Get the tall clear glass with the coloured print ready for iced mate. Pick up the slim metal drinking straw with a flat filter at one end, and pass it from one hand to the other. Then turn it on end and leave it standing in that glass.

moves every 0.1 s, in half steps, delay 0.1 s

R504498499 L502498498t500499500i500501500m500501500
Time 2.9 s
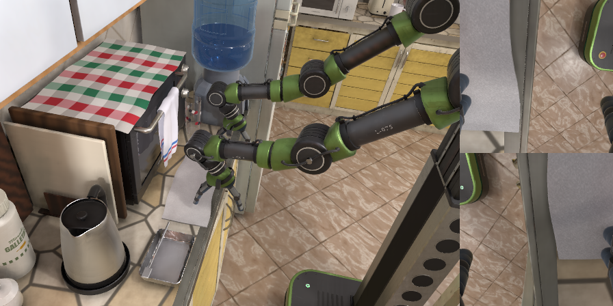C538 R522722539500600500402500520126t500425646i512574647m488574647e585635526 L510722462500600500598500479126t500575645i512426647m488426647e567636432

L493492496503498505500t500491500i500509500m500509500
L477486491506494512500t500488500i500512500m500512500
R502496498 L459476483510490521500t500489500i500511500m500511500
L443468471512486529500t500489500i500511500m500511500
L438462457512484536500t500489500i500511500m500511500
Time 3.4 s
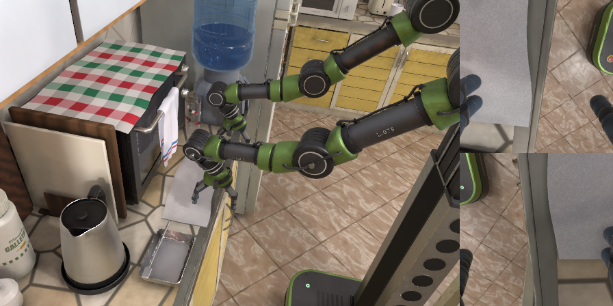C538 R522722539500600500402500520126t500425646i512574647m488574647e585635526 L504719460491599504598510484105t500562646i512440647m488440647e570639428

L443462444514484538500t500489500i500511500m500511500
L461464426516486540500t500489500i500511500m500511500
L480466407516492540500t500489500i500511500m500511500
L497462393517500541500t500489500i500511500m500511500
L507454387518506539500t500489500i500511500m500511500
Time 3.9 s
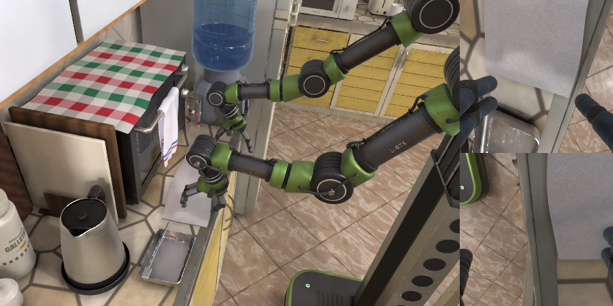C538 R522722539500600500402500520126t500425646i512574647m488574647e585635526 L495712447466593512593535495075t500546646i512455647m488455647e579648419

L502444390516514536500t500489500i500512500m500512500
L490432397514520530500t500488500i500512500m500512500
L474430416509524523500t500488500i500512500m500512500
L465436439505524513500t500498499i500502499m500502499
L468452462503520507500t500489497i500509498m500509498
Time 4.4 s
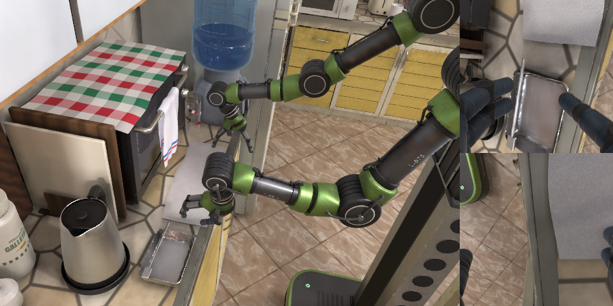C538 R522721539500600500402500520126t500425646i512574647m488574647e584635526 L491698425448581529582556488041t500529646i512472647m488472647e591655406

L480472481t500495500i500505500m500505500
Lt500490498i500507499m500507499
Lt500482494i500515496m500515496
Lt500496499i500503499m500503499
Lt500505502i500498501m500498501
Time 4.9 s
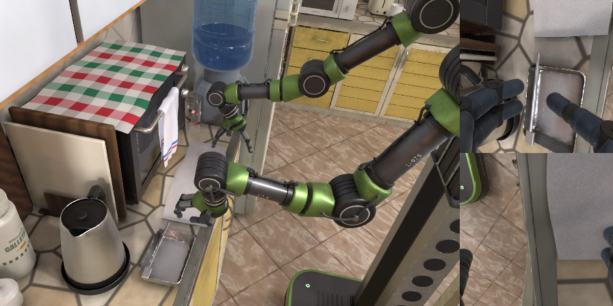C538 R522722539500600500402500520126t500425646i512574647m488574647e584635526 L488694423449580532580557484015t500515642i512483644m488483644e588654405

Lt500511504i500493503m500493503
Lt500505503i500497502m500497502
L493510496496498501500t500499500i500501500m500501500
L480528489491494502500t500488496i500509497m500509497
L462554479485490503500t500495498i500504499m500504499
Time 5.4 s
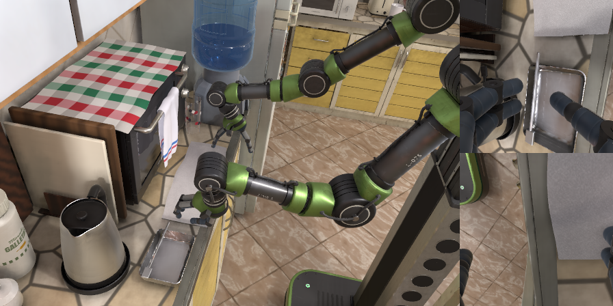C538 R522721539500600500402500520126t500425646i512574647m488574647e584635526 L487696422449581530580557484022t500520644i512480646m488480646e588654406

L445574471480486506500t500489496i500509498m500509498
L439584470478486505500t500501501i500500501m500500501
L441582472481486504500t500494499i500505499m500505499
L447572480485490503500t500508503i500495502m500495502
L456558486489492504500
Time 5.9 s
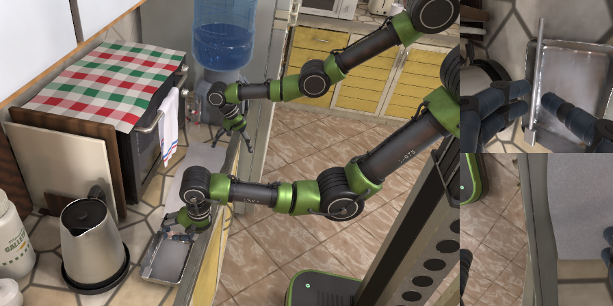C538 R522722539500600500402500520126t500425646i512574647m488574647e584635526 L476711417445582515580557484009t500512643i512486645m488486645e580650407

L467546491
L477534495
L482526496
L488520497
L492512498
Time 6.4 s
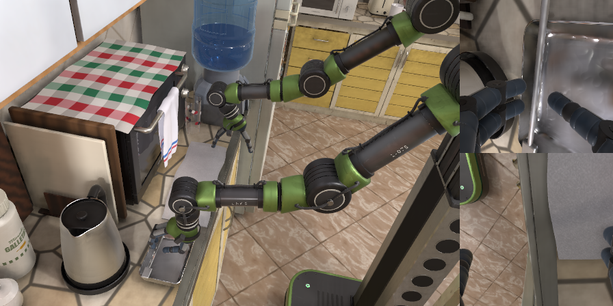C538 R522721539500600500402500520126t500425646i512574647m488574647e585635526 L469721415443582511580558484022t500520645i512481647m488481647e570644407

L498506500
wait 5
L504496501
hold
hold
hold
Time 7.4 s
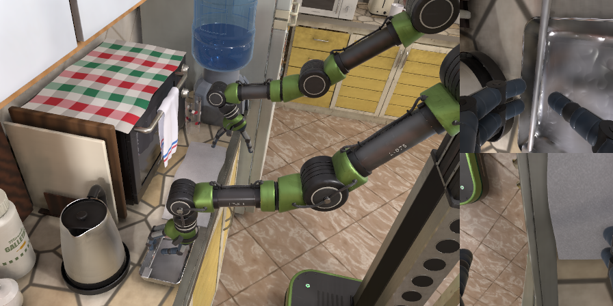C538 R522722539500600500402500520126t500425646i512574647m488574647e585635526 L468722415443582511580558484022t500520645i512481647m488481647e570643407

hold
Lt500497500i500504500m500504500
Lt500496500i500505500m500505500
Li500505500m500505500
Lt500496501i500505500m500505500
Lt500496501i500505500m500505500
Lt500496500i500505500m500505500
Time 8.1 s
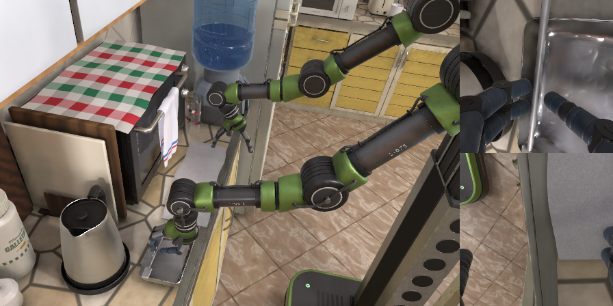C538 R522722539500600500402500520126t500425646i512574647m488574647e585635526 L468722415443582511580558484010t500515646i512488647m488488647e570643407

Lt500494500i500505500m500505500
Lt500494500i500505500m500505500
Lt500499500i500505500m500501500
Lt500497498i500503498m500503498
Lt500494496i500505497m500506497
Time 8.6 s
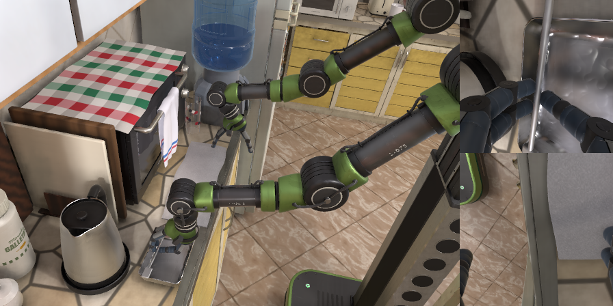C538 R522722539500600500402500520126t500425646i512574647m488574647e585635526 L468722415443582511580558484004t500512646i512492647m488491647e570643407

Lt500490495i500506496m500507496
L502498500t500491496m500506497
hold
hold
R493492494497506505500t500504500i500496500m500496500 L506478499
R482484490493514511500t500512500i500488500m500488500 L511454498
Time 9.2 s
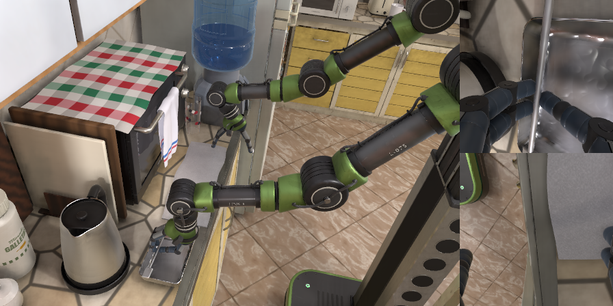C538 R522721539500600500402500520126t500425646i512574647m488574647e585635526 L468722415443582511580558484002t500511645i512492646m488491646e570643407

R467472484490524518500 L519428498
R459464481486532524500t500511499i500490499m500490499 L526412502502498500500
R458458476482536525500t500511499i500490499m500490499 L532408520508490502500
R460456477480536524500t500511500i500489500m500489500 L538414539514484501500
R462452477478536524500t500512500i500488500m500488500 L546428558519476498500
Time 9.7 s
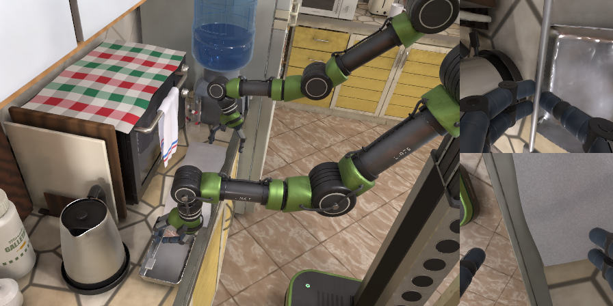C538 R515717536488599494407491537101t500441645i512558647m488558647e588638527 L471708415443581511580558486002t500511645i512492646m488491646e576647407

R468452476476534523500t500513500i500487500m500487500 L553442567522474495500
R472448477473534521500t500512500i500488500m500488500 L559460575523474491500
R481446477469534518500t500512500i500488500m500488500 L561472577523476487500
R486444478468534515500t500512500i500488500m500488500 L557482583526480485500
R493448478466532513500t500512500i500488500m500488500 L550488587527482481500
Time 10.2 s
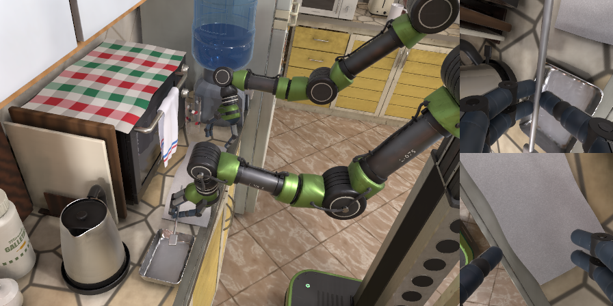C538 R507705530468593481424487563062t500460645i512539647m488539647e595644528 L483696431445582513583554511002t500511645i512492646m488491646e585653410

R500448480464530512500t500512500i500488500m500488500 L539490593527484481500
R506452481463528510500t500512500i500488500m500488500 L529490597527486479500
R514456483461528508500t500504499i500497499m500497499 L525490600527486479500
R520462486460526505500t500514496i500489498m500489498 L522492601526488477500
R525470487458524503500t500501500i500499500m500499500 L521496599522488474500
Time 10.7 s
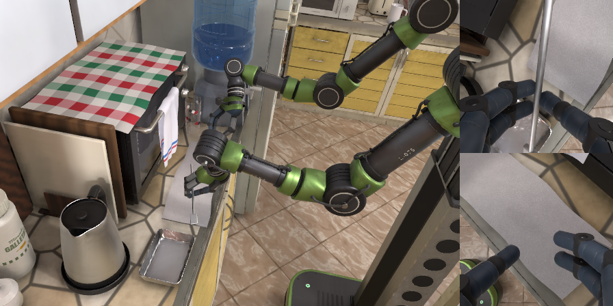C538 R507695526456584467440500580033t500475645i512525646m488525646e604649529 L491695451455586523588538530002t500511645i512492646m488491646e584652414

R529476490458524503500t500511497i500491498m500491498 L522502595521488472500
R530486492459524501500t500497502i500500501m500500501 L521508591519488469500
R531492497459524501500t500505499i500495499m500495499 L521514589517488469500
R529498498459524501500t500495502i500502501m500502501 L522516585517490469500
R526502502458524503500i500502501m500502501 L522518585515490469500
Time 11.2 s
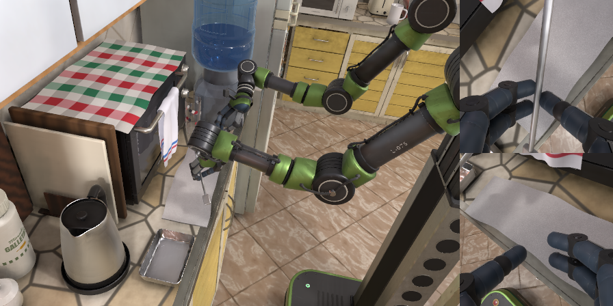C538 R512691524448571453455524586019t500482644i512519645m488519645e613653529 L495696471471590532590514541002t500511645i512492646m488491646e578647420

R520504502458524503500 L524518583517490469500
R516502504460526505500 L522514583517490469500
R510500502460526505500 L521510572516490473500
R506494499460528505500 L517506559513492478500
R503490497460526505500 L512502536509494488500
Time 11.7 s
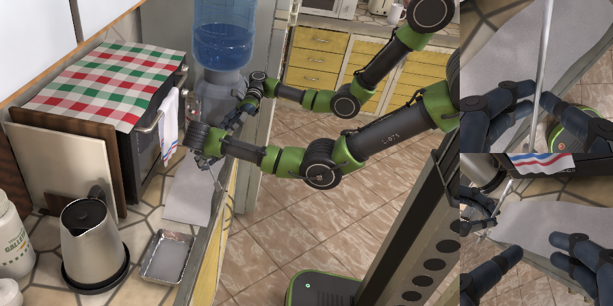C538 R515691524438556445468546583026t500478645i512521647m488521647e620656529 L500700487487591539588492548002t500511645i512492646m488491646e572642425

R501488494460526503500
R500488492460524503500
R499490487458524503500
R496494483458522503500 L502498498
R492498480456522502500
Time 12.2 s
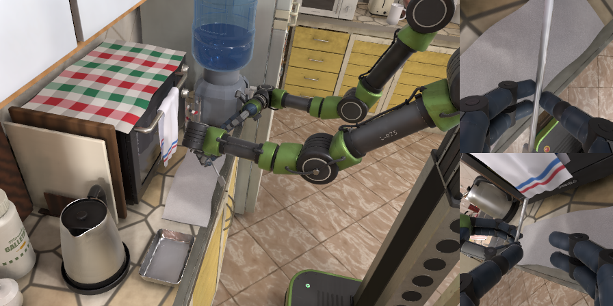C538 R514689524426538444481568571026t500478645i512521647m488521647e626658526 L501700492491590543586485549002t500511645i512492646m488491646e571640427

R487504477456520502500
R478512472458520503500
R457520464463520502500
R439524453471518502500
R429520451481512502500
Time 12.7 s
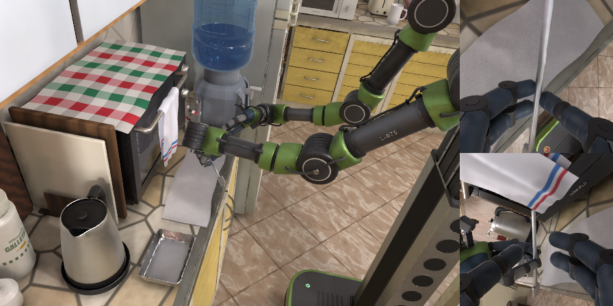C538 R510690519418519447488586549026t500478645i512521647m488521647e626659524 L501700492491590543586485549002t500511645i512492646m488491646e571640427

R432516454
R443510463
R456506470500502500500
R468502476 L504498499
R477500483
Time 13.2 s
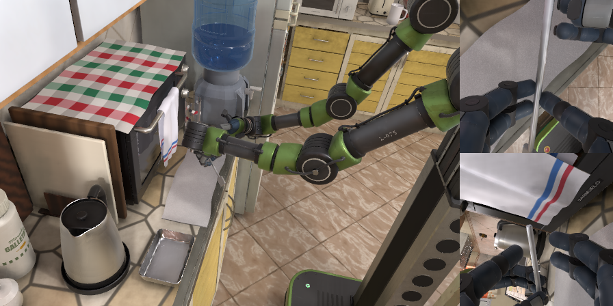C538 R495694510415514450490590542026t500478645i512521647m488521647e610653524 L501700492491590543586485549002t500511645i512492646m488491646e571640427

R488500489
hold
hold
hold
hold
